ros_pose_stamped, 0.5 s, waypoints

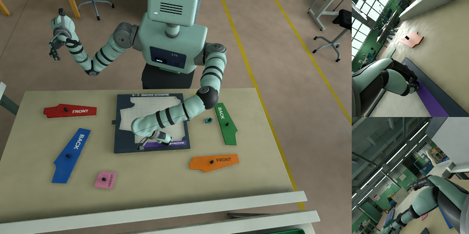R 372 -350 1166, 39 91 10, 92 -40 3, 81, tips 13 -10 103, 18 89 104, 3 89 105. L 532 92 851, -8 3 -100, 16 -99 -4, 7, tips 12 -30 105, 20 -49 106, 6 -49 106. Base. Camera 833 121 1692, -48 -1 -88, -22 97 11
right_pose: {position: {x: 0.3720, y: -0.3502, z: 1.1661}, orientation: {x: -0.553, y: -0.378, z: -0.627, w: 0.398}}
right_gripper: {position: 0.0806}
right_thumb: {thumb_x: 0.0126, thumb_y: -0.0102, thumb_z: 0.1033}
right_index: {index_x: 0.0178, index_y: 0.0890, index_z: 0.1043}
right_middle: {middle_x: 0.0034, middle_y: 0.0895, middle_z: 0.1053}
left_pose: {position: {x: 0.5318, y: 0.0919, z: 0.8505}, orientation: {x: -0.996, y: -0.083, z: 0.041, w: 0.018}}
left_gripper: {position: 0.0067}
left_thumb: {thumb_x: 0.0123, thumb_y: -0.0297, thumb_z: 0.1046}
left_index: {index_x: 0.0205, index_y: -0.0495, index_z: 0.1056}
left_middle: {middle_x: 0.0057, middle_y: -0.0487, middle_z: 0.1058}
base: {forward: 0.0000, left: 0.0000, turn_left: 0.000}

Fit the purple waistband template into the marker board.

right_pose: {position: {x: 0.3731, y: -0.3511, z: 1.1655}, orientation: {x: -0.553, y: -0.377, z: -0.627, w: 0.398}}
left_pose: {position: {x: 0.5332, y: 0.0907, z: 0.8501}, orientation: {x: -0.996, y: -0.083, z: 0.037, w: 0.016}}
left_gripper: {position: 0.0153}
left_thumb: {thumb_x: 0.0122, thumb_y: -0.0239, thumb_z: 0.1048}
left_index: {index_x: 0.0209, index_y: -0.0548, index_z: 0.1056}
left_middle: {middle_x: 0.0061, middle_y: -0.0547, middle_z: 0.1058}
base: {forward: 0.0001, left: -0.0001, turn_left: 0.000}
